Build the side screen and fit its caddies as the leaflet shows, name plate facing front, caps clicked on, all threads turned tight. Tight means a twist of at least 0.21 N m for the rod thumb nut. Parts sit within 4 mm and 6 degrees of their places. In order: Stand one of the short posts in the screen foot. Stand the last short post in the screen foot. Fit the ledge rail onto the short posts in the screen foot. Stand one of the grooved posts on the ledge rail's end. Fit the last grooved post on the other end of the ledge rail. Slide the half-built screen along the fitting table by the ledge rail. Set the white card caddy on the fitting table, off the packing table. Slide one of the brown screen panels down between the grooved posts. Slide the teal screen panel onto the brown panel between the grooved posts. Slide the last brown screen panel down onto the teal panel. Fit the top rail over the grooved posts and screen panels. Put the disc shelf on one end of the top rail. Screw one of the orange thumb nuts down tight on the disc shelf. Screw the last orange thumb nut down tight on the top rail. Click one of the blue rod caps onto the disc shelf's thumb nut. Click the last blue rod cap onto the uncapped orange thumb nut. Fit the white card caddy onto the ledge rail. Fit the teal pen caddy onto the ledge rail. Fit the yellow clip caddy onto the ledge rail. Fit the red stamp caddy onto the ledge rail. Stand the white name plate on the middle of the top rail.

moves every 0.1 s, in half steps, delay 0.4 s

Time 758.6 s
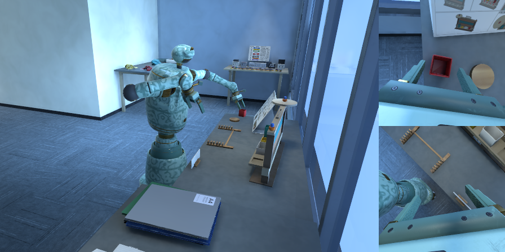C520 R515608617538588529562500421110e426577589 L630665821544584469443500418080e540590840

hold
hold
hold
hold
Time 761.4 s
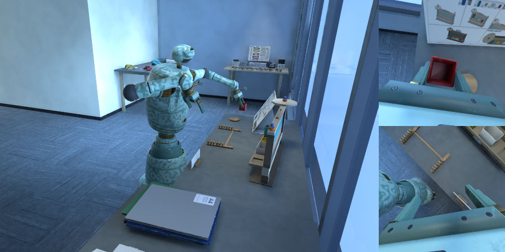C520 R515608617538588529562500421110e426577589 L629655808549585478458501409053e537588842

L478446412498460501500e562492460
L481450423500464500500e561490458
L479464434500470503500
L486472453498480501500
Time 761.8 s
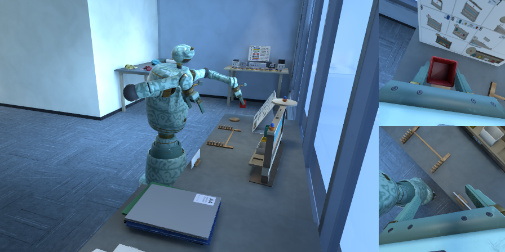C520 R515608617538588529562500421110e426577588 L624643790552585493485501401053e540588840

L490484470498488501500
L495492486500494500500
hold
hold
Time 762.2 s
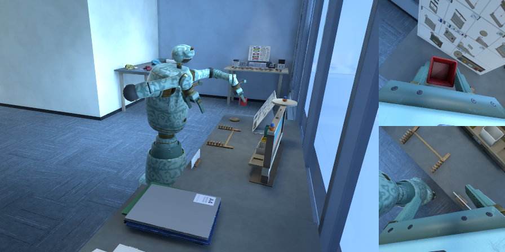C520 R515608617538588529562500421110e426577588 L619632772552585506512500401053e554585830

hold
hold
hold
L500500503
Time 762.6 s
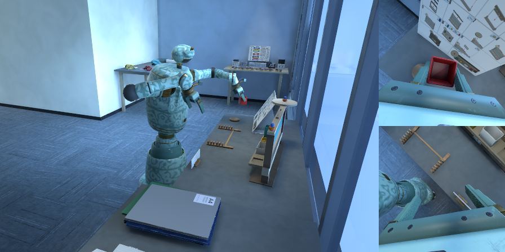C520 R515608617538588529562500421110e426577588 L619631769552585509516500401053e556585828

hold
L498500501
hold
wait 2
B502497497
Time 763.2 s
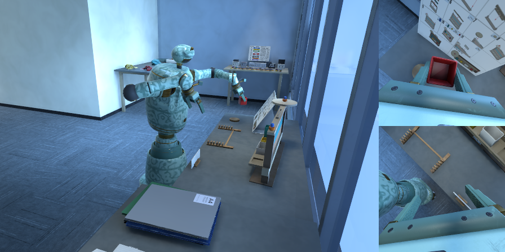C520 R515608617538588529562500421110e426577589 L619631770552585508516500401053e556585829

B505491492
L500498497501500502500 B508484486
B512477480
B515470474
B518464469
B520459464
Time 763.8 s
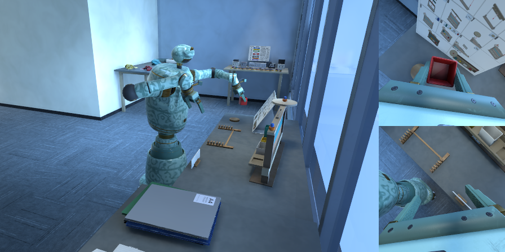C520 R515608615538588529561500421110e425577587 L619631767552585508515500401053e557585826

B522454460
B524450456
L497498500 B526447453
B527444452
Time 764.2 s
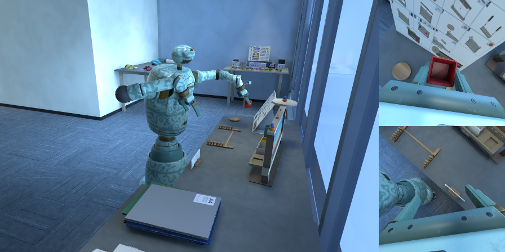C520 R508608598540588526555500416110e416577576 L624631741552586504508500400053e566585805

B528442451
B528442450
B527442449
B527443451
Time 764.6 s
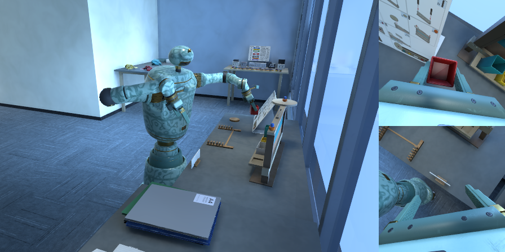C520 R494608569543588521544500410110e400577560 L627631697552585498495500400053e578585768

B526446453
B525449455
B523452458
B521457463
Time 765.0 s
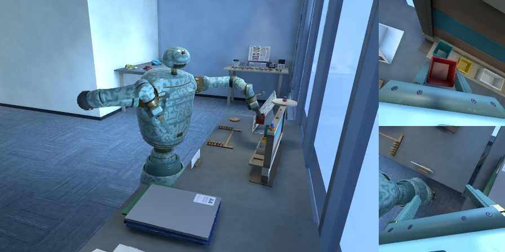C520 R470608535546588513528500404110e374577540 L622631639551586489479501402053e586585712

B519463468
B516468472
B513474477
B510481483
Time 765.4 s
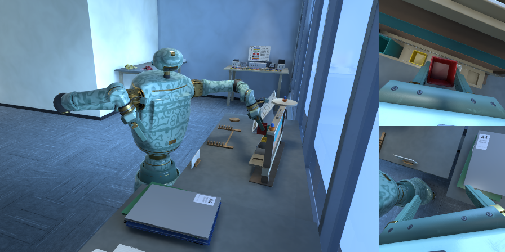C520 R451608514547588508517500401110e358577532 L614631600549586484468501405053e586585682

B506488490
hold
hold
hold
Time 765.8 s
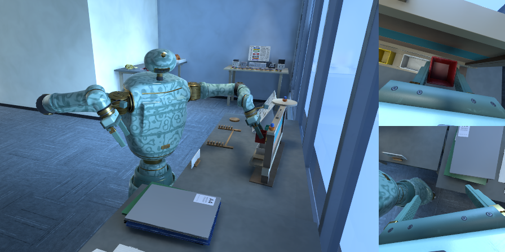C520 R435608500548588504509500400110e344577525 L604631572548585480460501408053e584585656

hold
hold
hold
hold
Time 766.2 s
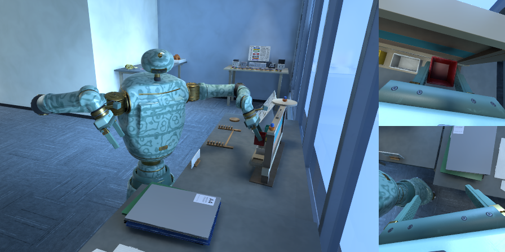C520 R431608498548588503507500400110e341577524 L602631567547585479458500409053e583585650

L500510500
L500522500
L497542500
L497558500
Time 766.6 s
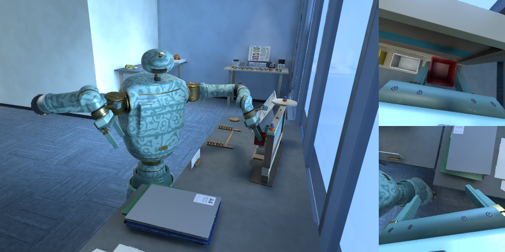C520 R431608497548588503507500400110e341577524 L602631567547585479458501409053e583585650

L499566498
L497564500498502501500
L498548501
L498530501
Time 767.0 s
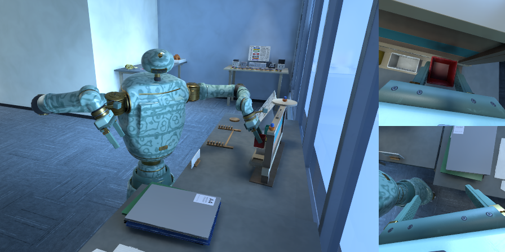C520 R431608498548588503507500400110e341577524 L602638566547586479458501409053e583588650

L498514501
hold
hold
hold
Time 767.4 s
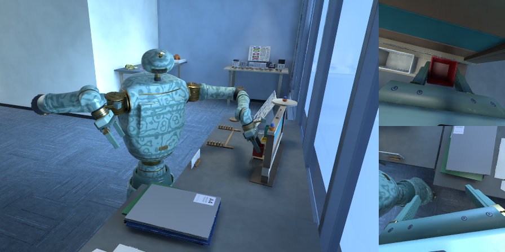C520 R431608497548588503507500400110e341577524 L602649566547586478458500409053e583591649

hold
L499498498
hold
L499498498
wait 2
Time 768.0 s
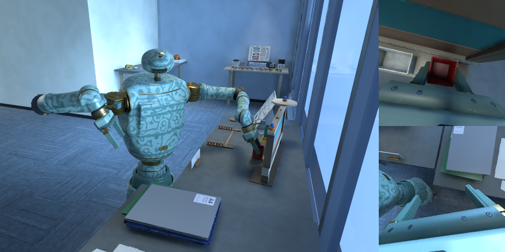C520 R431608497548588503507500400110e341577524 L602651566547586478458500409053e583591649

hold
L499504498506500501500
L500512497511502505500
L500516497514502505500
L502516499514500505500
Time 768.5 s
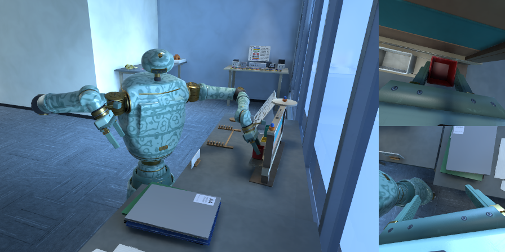C520 R431608497548588503507500400110e341577524 L602651566547586478458500409053e583591649

L500512500510500503500
L500510500
L500508500
L500506500
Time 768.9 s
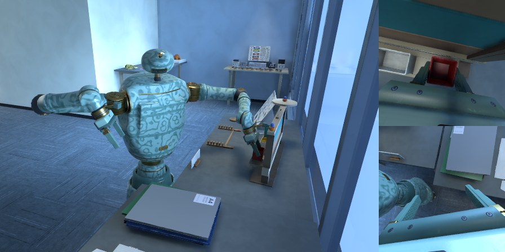C520 R431608497548588503507500400110e341577524 L602654565544589485457506410053e584592644

L500502497
L502500493
L501500494496500498500
L499502498490500497500
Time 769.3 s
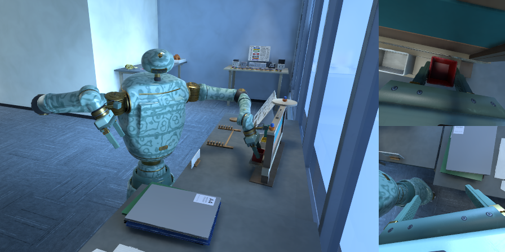C520 R431608498548588503507500400110e341577524 L602656565543589487456508410053e584593643

L500504500486500495500
L498506501485498496500
L498508501488498497500
L498508501490500497500
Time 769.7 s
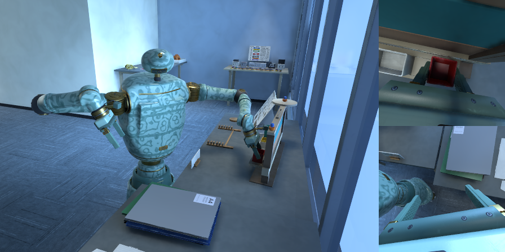C520 R431608498548588503507500400110e341577524 L602656564544589486457507410053e584593642

L498510501
L498512501
hold
hold
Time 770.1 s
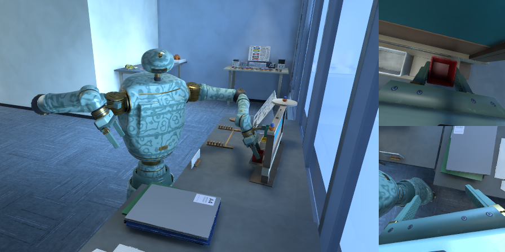C520 R431608498548588503507500400110e341577524 L602657565547586478457500410053e583594647

hold
hold
L499500498500500500517
hold
hold
